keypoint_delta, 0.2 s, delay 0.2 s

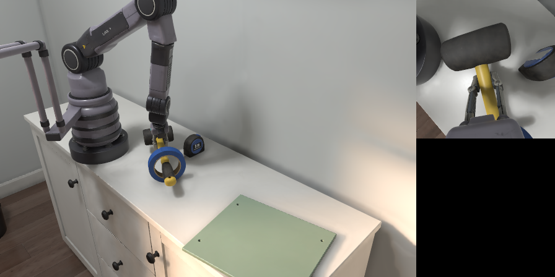R -176 590 1066, -10 91 40, 97 0 24, 22. Camera 644, -1 47 88, 100 3 0

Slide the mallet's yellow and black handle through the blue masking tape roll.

R508517466518500505477500496
